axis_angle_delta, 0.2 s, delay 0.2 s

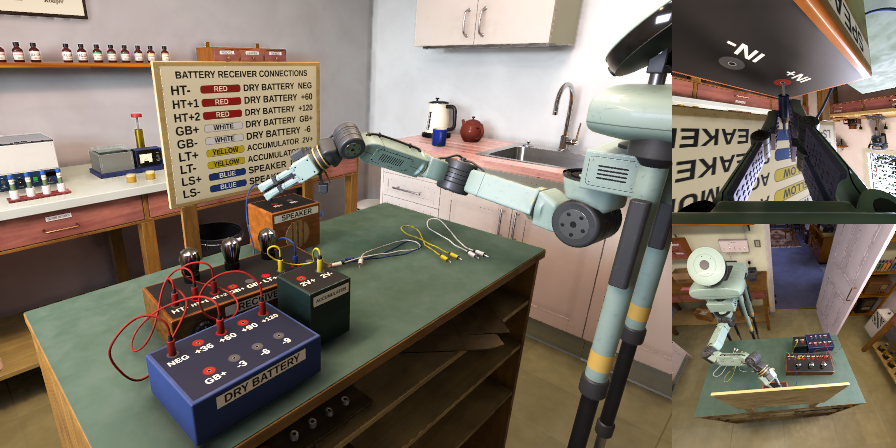R 859 434 167, 63 57 -53, -67 74 0, 10. Base. Camera -72 1071 482, 68 -64 -35, -68 -73 1

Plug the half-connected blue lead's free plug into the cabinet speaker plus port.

position: 0.0 -0.1 -0.4; rotation: -0.56 0.83 0.04 0.3; gripper: 0.8
base: 0.0 0.0 0.0
